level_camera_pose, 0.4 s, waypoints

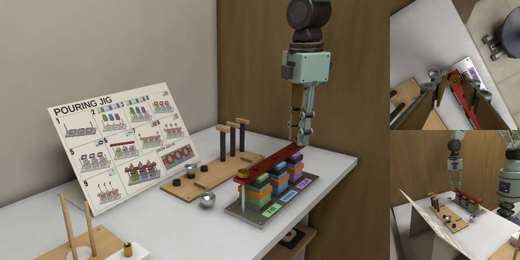R 297 321 861, 0 100 -1, 16 -1 -99, 37. Camera 456, -1 32 95, 100 3 0
R574580465500600499516499401037

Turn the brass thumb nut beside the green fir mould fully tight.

R572570463500600499524499403037
